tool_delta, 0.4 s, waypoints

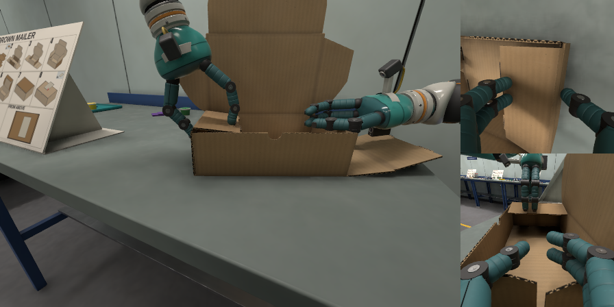R 160 75 349, -99 15 3, 2 -9 100, 20, tips 0 -18 145, 12 19 146, -12 19 146. L -36 77 335, 35 94 -1, -94 35 0, 59, tips 0 37 145, 12 -38 147, -12 -38 147. Base. Head 4 22. Camera 153, 0 38 93, 100 0 0

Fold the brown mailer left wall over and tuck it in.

R483498500500502503503t500498501i500500500m500501501 L499511518471493501493t500494501i500502500m500502500 B500500500 E500499
